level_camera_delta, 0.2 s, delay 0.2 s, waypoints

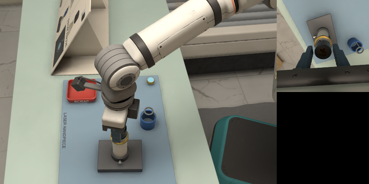R -27 719 437, 0 100 0, 18 0 98, 44. Camera 880, 2 79 61, 100 -3 0

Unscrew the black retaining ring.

R500502500500537500498
